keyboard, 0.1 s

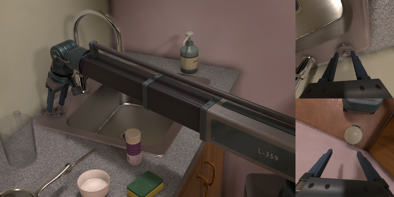R 702 803 1154, 1 100 0, -100 1 9, 80. L -329 785 1218, -30 92 26, -66 0 -76, 40. Camera 1617, -2 53 85, 100 3 0

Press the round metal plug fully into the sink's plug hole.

L> x37
